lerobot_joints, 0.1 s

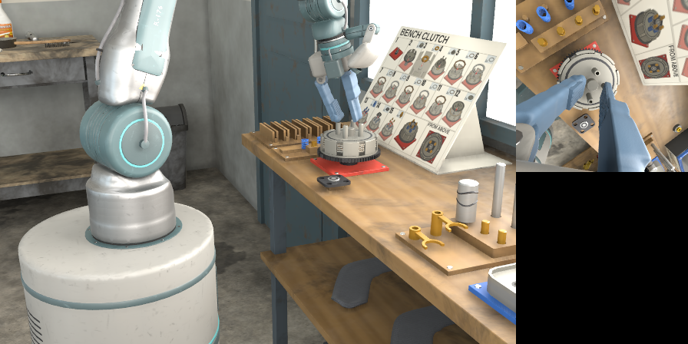R joints -8 14 112 -13 41 164, 552 38 110, 25 -11 -96, 52 -83 23, 28. Torso joints 84. Base. Camera -291 -1059 437, 46 83 -31, 87 -49 -3
{"j1.pos": -8.1, "j2.pos": 13.7, "j3.pos": 112.1, "j4.pos": -12.7, "j5.pos": 41.1, "j6.pos": 163.7, "grip.pos": 31, "t1.pos": 84.3, "forward.pos": 0.0, "left.pos": 0.0, "turn_left.pos": 0.0}

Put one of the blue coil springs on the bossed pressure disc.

{"j1.pos": -8.0, "j2.pos": 13.5, "j3.pos": 111.8, "j4.pos": -12.5, "j5.pos": 41.5, "j6.pos": 163.4, "grip.pos": 39, "t1.pos": 84.3, "forward.pos": 0.0, "left.pos": 0.0, "turn_left.pos": 0.0}
